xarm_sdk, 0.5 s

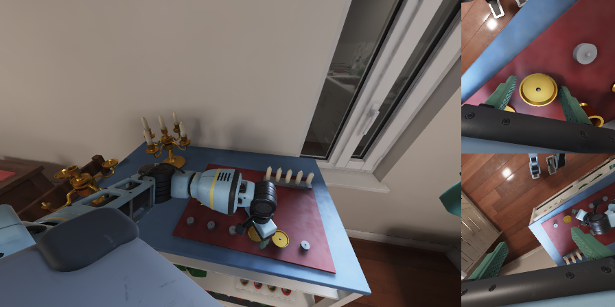R 335 -147 480, 0 0 -100, 0 100 0, 110. L 448 101 26, 0 0 -100, 57 83 0, 74. Base. Head 30 36. Camera 164 44 589, 70 40 -59, 50 -87 0
right.set_servo_cartesian([334.6, -146.7, 479.7, 179.9, 0.2, 179.9])
right.set_gripper_position(850)
left.set_servo_cartesian([447.8, 101.3, 25.7, 179.9, -0.1, 145.6])
left.set_gripper_position(569)
base.move(0.0, 0.0, 0.0)
head.move(30.1, 36.4)

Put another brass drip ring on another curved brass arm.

right.set_servo_cartesian([334.6, -146.6, 479.6, 179.9, 0.2, 179.9])
left.set_servo_cartesian([447.7, 101.5, 25.6, 180.1, 0.4, 145.6])
left.set_gripper_position(360)
